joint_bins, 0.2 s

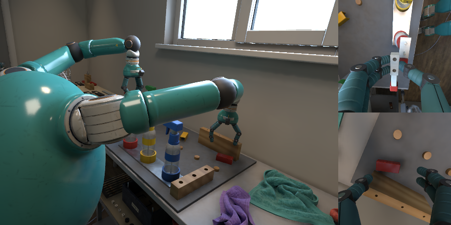R joints 102 58 -99 54 -67 81 84, 603 -355 122, -1 1 -100, -34 94 1, 87, tips 0 -53 146, 12 51 147, -12 52 147. L joints 113 50 -69 96 -72 99 -123, 443 74 279, 4 0 -100, -96 27 -4, 11, tips 0 14 145, 12 -14 146, -12 -13 146. Torso joints 473. Base. Camera -259 -595 510, 80 51 -31, 56 -83 8

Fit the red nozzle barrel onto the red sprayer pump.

121 121 127 109 130 126 146 177 128 128 128 128 128 128 128 128 128 128 128 128 128 128 128 128 0 128 128 128 128 128 128 128 128 128 128 128 128 128
